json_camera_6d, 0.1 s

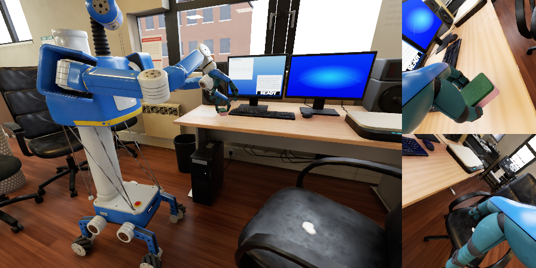R 109 -177 885, 3 93 37, 96 7 -25, 96, tips 15 -12 123, 21 106 124, 4 106 125. L 143 -153 1220, 4 93 38, -99 7 -8, 41, tips 15 -20 124, 21 -76 125, 4 -76 125. Base. Camera 1125, -4 -93 -38
{"right": {"position": [0.109, -0.177, 0.885], "rotation": [0.262, -0.369, 0.892, 0.965, 0.068, -0.255], "gripper": 0.096, "thumb": [0.015, -0.012, 0.123], "index": [0.021, 0.106, 0.124], "middle": [0.004, 0.106, 0.125]}, "left": {"position": [0.143, -0.153, 1.220], "rotation": [0.098, 0.370, -0.924, -0.994, 0.074, -0.076], "gripper": 0.041, "thumb": [0.015, -0.020, 0.124], "index": [0.021, -0.076, 0.125], "middle": [0.004, -0.076, 0.125]}, "base": [0.000, 0.000, 0.000]}

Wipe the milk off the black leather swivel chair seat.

{"right": {"position": [0.109, -0.177, 0.885], "rotation": [0.262, -0.370, 0.891, 0.965, 0.068, -0.255], "gripper": 0.096, "thumb": [0.015, -0.012, 0.123], "index": [0.021, 0.106, 0.124], "middle": [0.004, 0.106, 0.125]}, "left": {"position": [0.117, -0.142, 1.198], "rotation": [-0.058, 0.376, -0.925, -0.998, 0.014, 0.069], "gripper": 0.023, "thumb": [0.016, -0.038, 0.121], "index": [0.021, -0.063, 0.123], "middle": [0.004, -0.068, 0.124]}, "base": [0.000, 0.000, 0.000]}
